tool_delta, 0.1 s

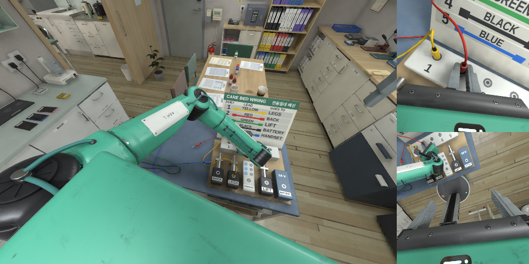R 380 157 175, 0 100 0, 91 0 -41, 110. L 248 663 427, -10 66 74, 99 1 13, 12. Base. Head 24 52. Camera 744, 0 79 61, 100 0 0

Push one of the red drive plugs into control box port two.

R499500499500500500500 L496500501500498500488 B500500500 E499500
